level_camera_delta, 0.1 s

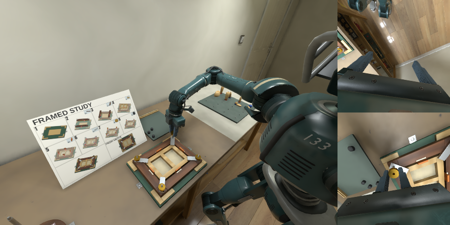R 59 545 599, 0 100 0, 52 0 -85, 26. L 134 376 10, 0 100 0, 3 0 -100, 110. Base. Camera 1432, 4 57 82, 100 -6 0

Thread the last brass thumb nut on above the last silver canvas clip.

R500505500500500500489 L500500500 B500500500
